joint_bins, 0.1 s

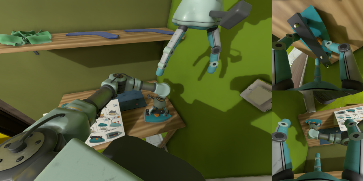R joints 160 -2 -132 83 -43 98 108, 383 24 586, 0 0 -100, 0 100 0, 142, tips 0 -82 147, 71 41 147, -71 41 147. L joints 76 15 -97 77 105 -92 -66, 535 56 97, 0 1 -100, 93 37 0, 76, tips 0 21 146, 50 -29 147, -50 -29 146. Torso joints 432. Base. Camera 101 35 716, 65 30 -70, 42 -91 0

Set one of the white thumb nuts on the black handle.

128 128 128 128 128 128 128 255 128 128 128 128 128 128 128 128 128 131 129 128 131 131 126 130 135 128 128 128 128 128 128 128 128 128 128 128 128 128
